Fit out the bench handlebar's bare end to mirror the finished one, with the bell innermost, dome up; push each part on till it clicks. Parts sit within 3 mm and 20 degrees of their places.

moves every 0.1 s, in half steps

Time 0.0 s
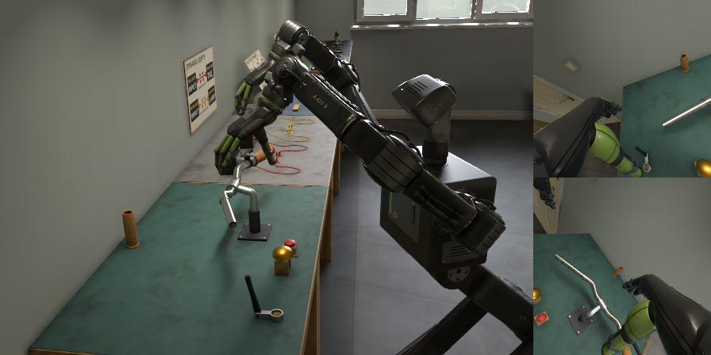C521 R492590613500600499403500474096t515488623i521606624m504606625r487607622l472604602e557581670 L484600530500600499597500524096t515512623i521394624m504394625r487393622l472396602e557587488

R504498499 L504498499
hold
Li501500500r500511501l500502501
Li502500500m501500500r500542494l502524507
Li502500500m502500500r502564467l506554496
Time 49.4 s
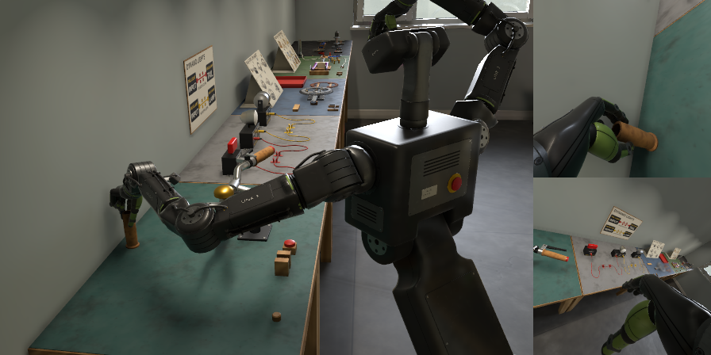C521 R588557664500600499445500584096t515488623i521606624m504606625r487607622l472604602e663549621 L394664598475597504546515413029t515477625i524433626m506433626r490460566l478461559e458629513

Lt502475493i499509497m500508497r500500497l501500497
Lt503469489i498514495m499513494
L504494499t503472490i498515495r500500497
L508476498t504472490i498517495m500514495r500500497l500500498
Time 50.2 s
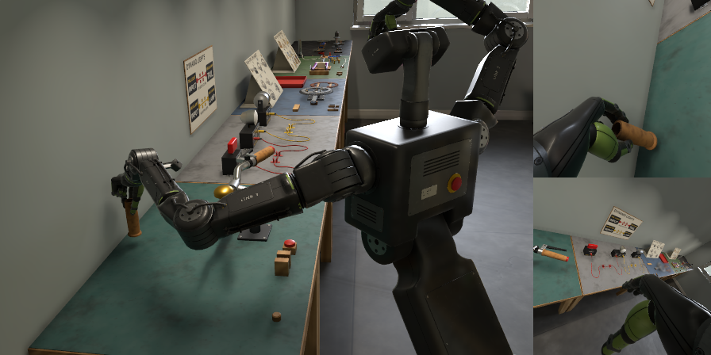C521 R588557664500600499445500584096t515488623i521606624m504606625r487607622l472604602e663549621 L397654598477597505548516414025t515473624i524432625m506434625r490460560l479460554e457626511

L555426488510472464500t503471490m500512495r500499498l500500498
L561430487513468457500
L565436487512466455500r500499498l500499498
L565438486512466455500
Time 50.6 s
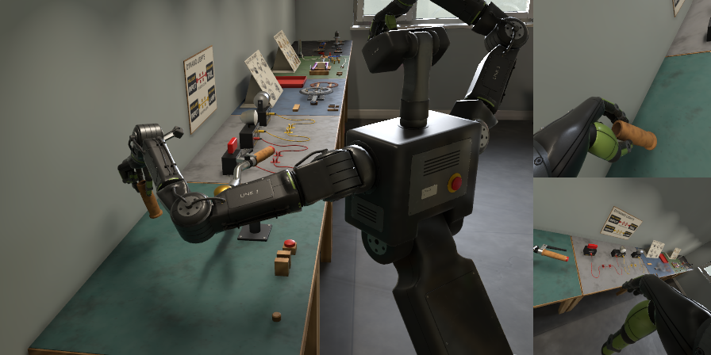C521 R588557664500600499445500584096t515488623i521606624m504606625r487607622l472604602e663548621 L409640595502599511567506426025t515473624i524433625m506434625r491459558l479460552e456621509

L565440486514466454500
L564440484513464452500r499498499
L564440484513464452500
L564440484513466452500
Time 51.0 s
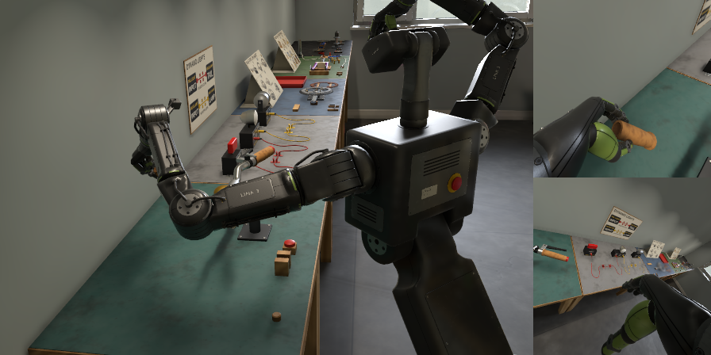C521 R588557664500600499445500584096t515488623i521606624m504606625r487607622l472604602e663548621 L425626593533590527585484449025t515473624i524433625m506434625r490458556l478459551e456618507

L566442485513466452500
L568442484514466454500
L568442484514466454500
L568444483513466452500e503486474
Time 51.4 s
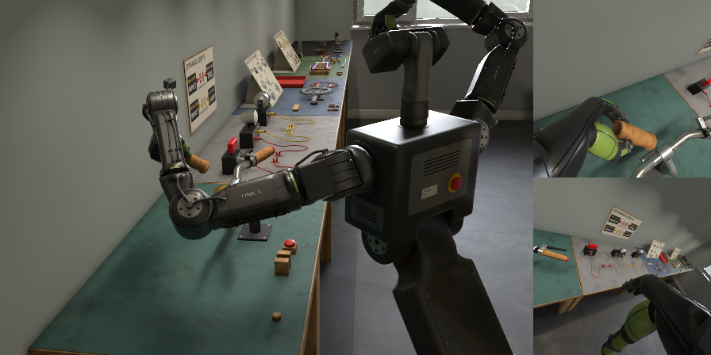C521 R588557664500600499445500584096t515488623i521606624m504606625r487607622l472604602e663548621 L440613590551572547586460468025t515473624i524433625m506434625r490457556l478459551e456616503

L566444483513466452500
L562446484513468457500
L556454486510474464500
L541468490509482473500
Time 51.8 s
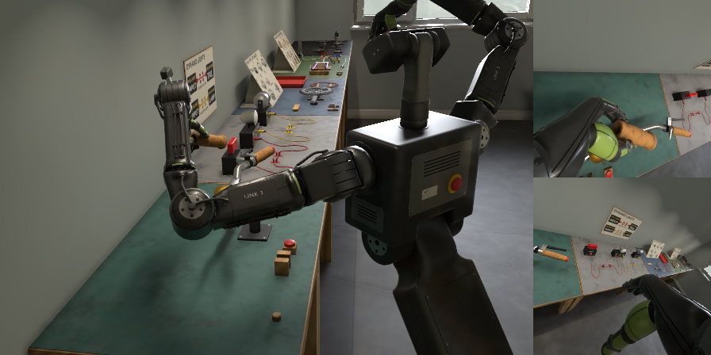C521 R588557664500600499445500584096t515488623i521606624m504606625r487607622l472604602e663549621 L453602588557550565575436483025t515473624i524433625m506434625r490457556l478459551e457614497

L524480495506490484500
hold
hold
L502498499
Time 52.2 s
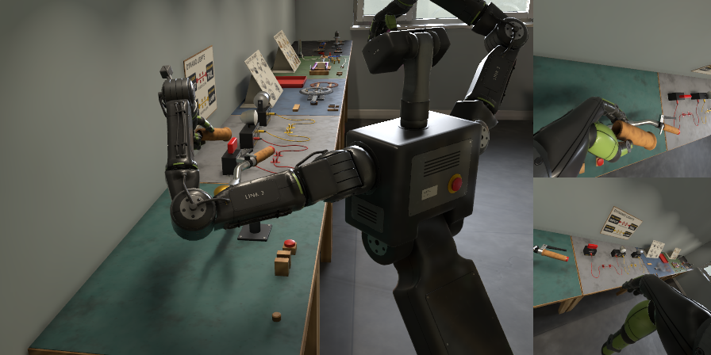C521 R588557664500600499445500584096t515488623i521606624m504606625r487607622l472604602e663549621 L456599587557544569571432485025t515473624i524433625m506434625r490457556l478459551e458613496

hold
hold
L504496499500500500500 B499498505
B498495515
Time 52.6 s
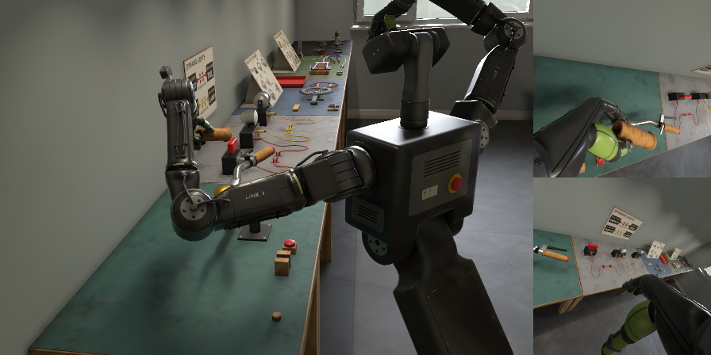C521 R587557664500600499444500583096t515488623i521606624m504606625r487607622l472604602e663549622 L456599586557544569571431486025t515473624i524433625m506434625r490457556l478459551e458613495

B496491526
Lt504471489l500499500 B495487536
B493483546
B492479555
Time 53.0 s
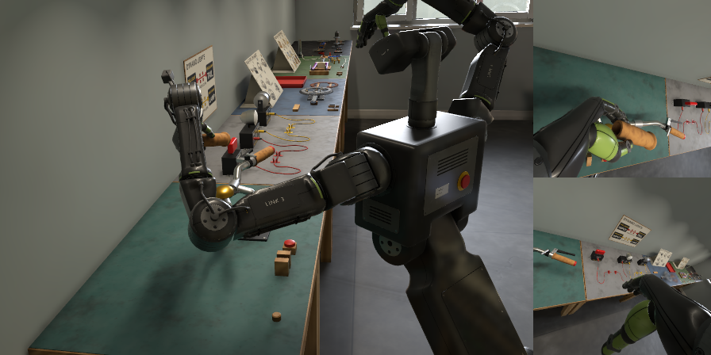C521 R579557665500600499435500576096t515488623i521606624m504606625r487607622l472604602e660549630 L458599572548544576573431494025t515473624i524432625m506434625r490457556l478458551e469613484

B491477562
B491475569
B490473574
B490471577
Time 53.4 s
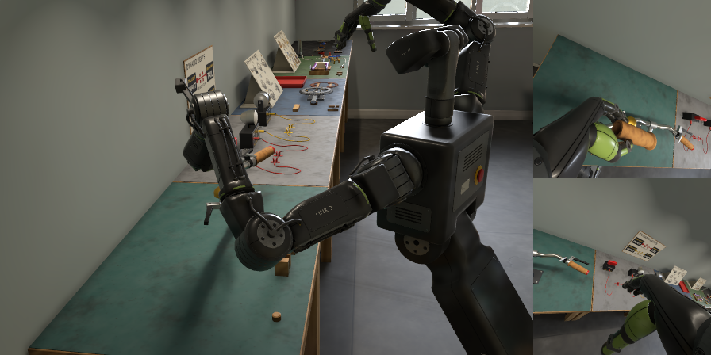C521 R564557664500600499421500561096t515488623i521606624m504606625r487607622l472604602e651549646 L465599548531544584572431509025t515473624i524432625m506434625r490457556l478458551e494613465

B490471579
B489471580
L502498501 B489471579
B490471577
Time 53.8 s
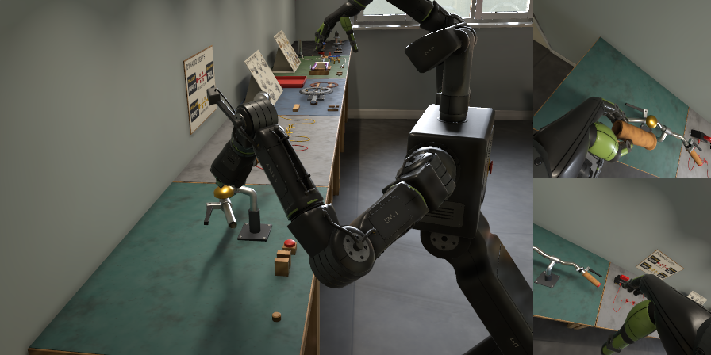C521 R551557660500600499410500543096t515488623i521606624m504606625r487607622l472604602e637549663 L478599526513544589569431524025t515473624i524432625m506434625r490457556l478458551e528613449

B491473573
B491475568
B491478561
B492481553
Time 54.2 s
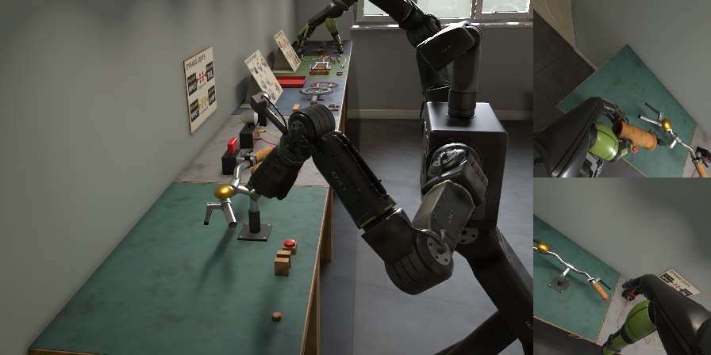C521 R537557653500600499402500522096t515488623i521606624m504606625r487607622l472604602e622549674 L496599506493544589562432539025t515473624i524432625m506434625r490457556l478458551e559613442

B494484544
B495487535
B496491524
B498495513
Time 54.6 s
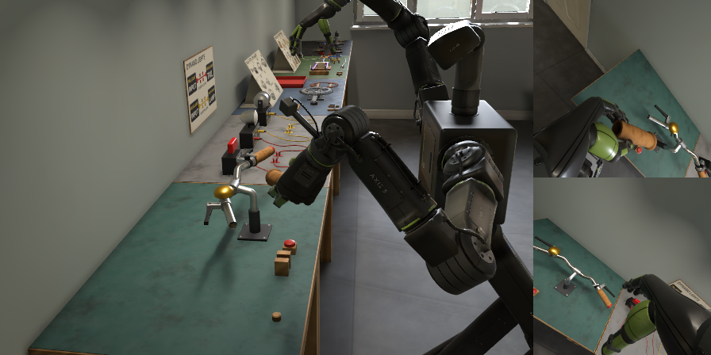C521 R532557650500600499401500513096t515488623i521606624m504606625r487607622l472604602e613549678 L505599499485544588558432544025t515473624i524432625m506434625r490457556l478458551e576613441

hold
hold
hold
hold
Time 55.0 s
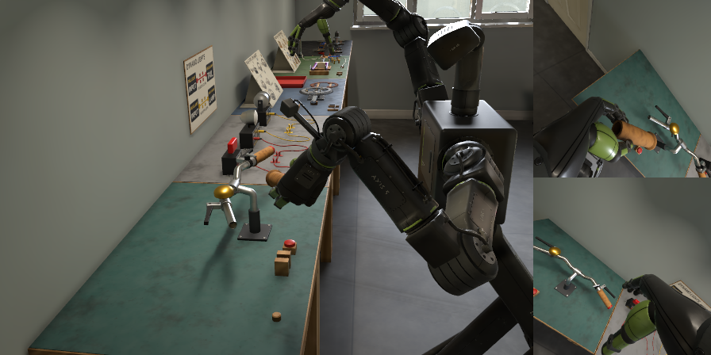C521 R531557649500600499401500512096t515488623i521606624m504606625r487607622l472604602e613549679 L505599498484544588557431545025t515473624i524432625m506434625r490457556l478458551e577613441

hold
hold
L486514508
L467534516500502500500
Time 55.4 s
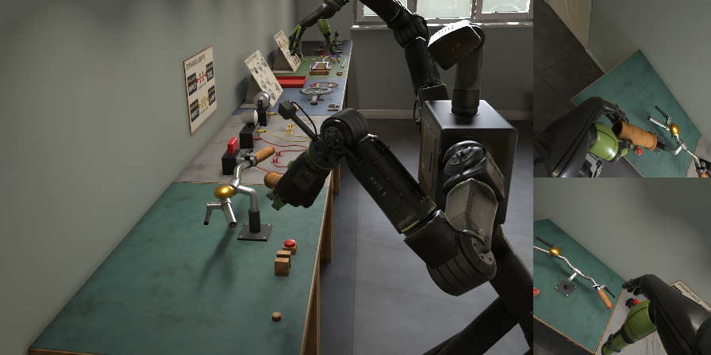C521 R532557649500600499401500512096t515488623i521606624m504606625r487607622l472604602e613549679 L503601500484544588558432545025t515473624i524432625m506434625r490457556l478458551e576614442

L450554523500504500500
L443562525
L441564527500502500500
L445560526500502500500
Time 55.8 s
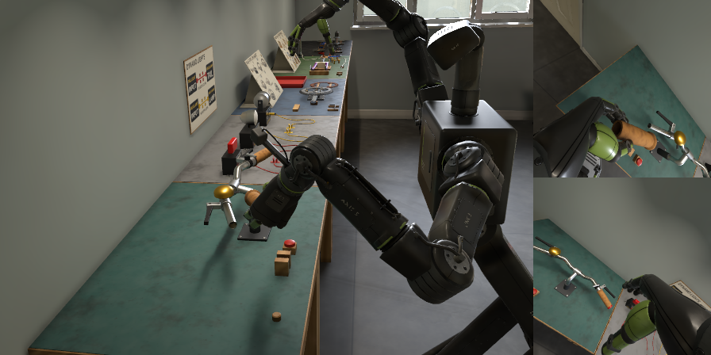C521 R531557649500600499401500512096t515488623i521606624m504606625r487607622l472604602e613549679 L492613504487544589559431543025t515473624i524432625m506434625r490457556l478458551e569620446

L456556527501502502500
L467554528501502502500
L473552531502500501500
L478552533504500501500
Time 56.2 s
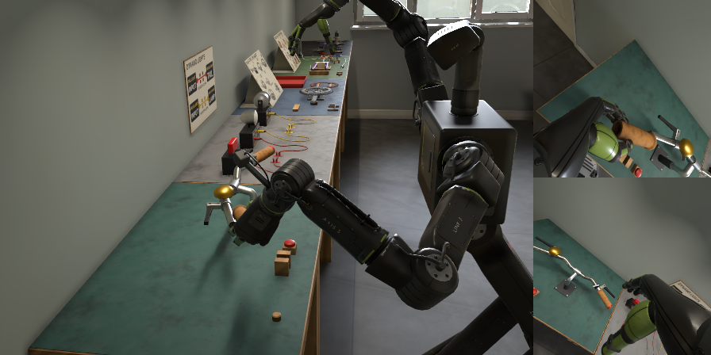C521 R531557649500600499401500512096t515488623i521606624m504606625r487607622l472604602e613549679 L483627511488543590560431541025t515473624i524432625m506434625r490457556l478458551e565627450

L485550534
L489546532502498501500
L490538530504498501500
L493534527504500501500
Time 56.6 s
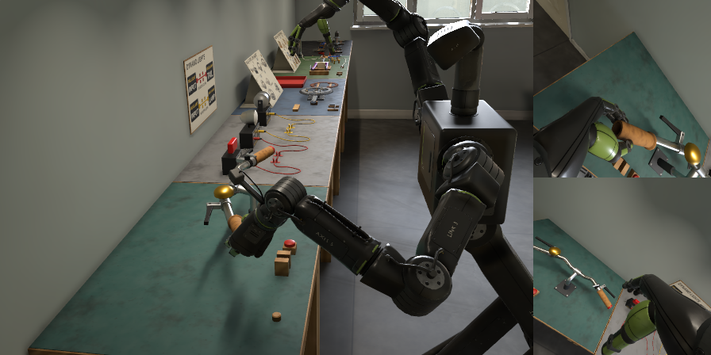C521 R531557649500600499401500512096t515488623i521606624m504606625r487607622l472604602e613549679 L481636517488540591560430539025t515473624i524432625m506434625r490457556l478458551e564632454

L497524518
L498512509
L501502504
hold
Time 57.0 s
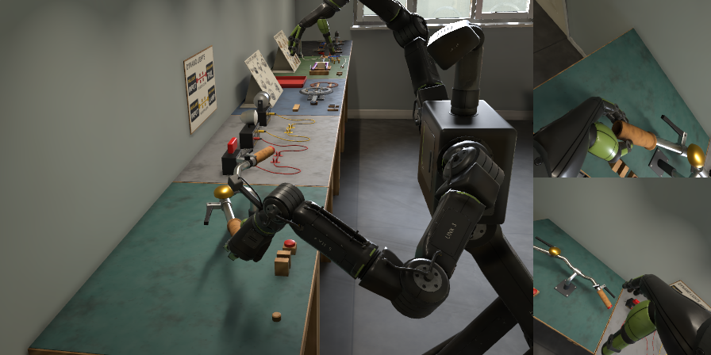C521 R531557649500600499401500512096t515488623i521606624m504606625r487607622l472604602e613549679 L480640520488540591560430538025t515473624i524432625m506434625r490457556l478458551e564634455

hold
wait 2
L500496500505496503500
L498496499509494504500
L499498502507496504500
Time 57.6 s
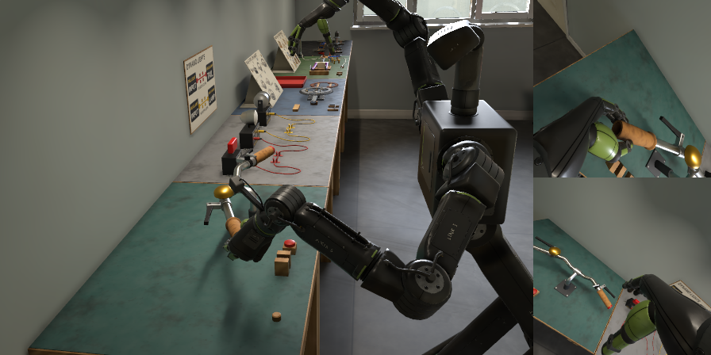C521 R531557649500600499401500512096t515488623i521606624m504606625r487607622l472604602e613549679 L479639520485536592560429538025t515473624i524432625m506434625r490457556l478458551e565635454

L500498508
L500500508502500499500
L501504504
L501506502
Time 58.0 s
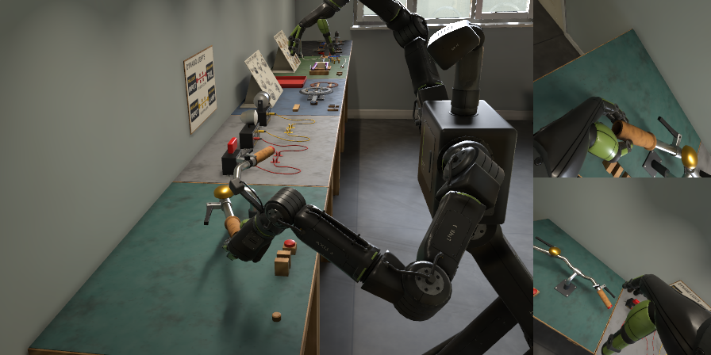C521 R531557649500600499401500512096t515488623i521606624m504606625r487607622l472604602e613549679 L479640521485534593560429536025t515473624i524432625m506434625r490457556l478458551e565636455

L502506501
L502504501
L502504501t504472490i497517494
L501506502504500501500
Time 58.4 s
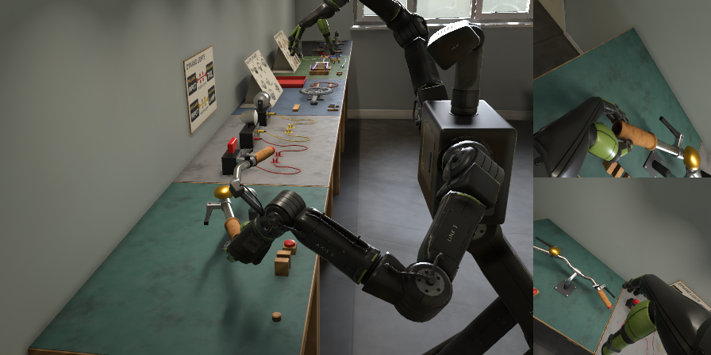C521 R531557649500600499401500512096t515488623i521606624m504606625r487607622l472604602e613549679 L479641521485534593560429536025t515473624i524432625m506434625r490457556l478458551e565637455

L501508504509500504500
L501510504514500504500
L502510506515498502500
L498508509513498502500
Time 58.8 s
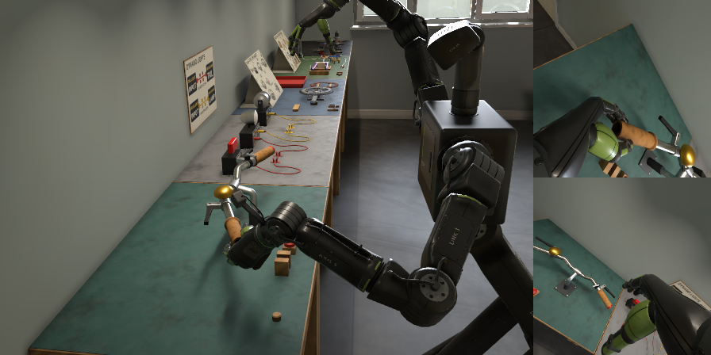C521 R531557649500600499401500512096t515488623i521606624m504606625r487607622l472604602e613549679 L479643522484525595562427530025t516474624i524432625m506434625r490457556l478458551e568640455

L499504511511500503500
L500502508507500502500
L501500504
hold
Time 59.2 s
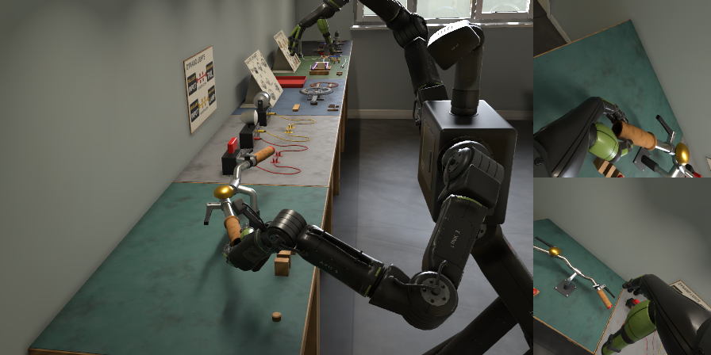C521 R531557649500600499401500512096t515488623i521606624m504606625r487607622l472604602e613549679 L478644524484520597563426526025t516474624i524432625m506434625r490457556l478458551e569642456

hold
L499496517t503475492i498514496m500509497
L495498535t502478493i498513496m500508497
L492500550504498501500t502480495i498512497m500507498
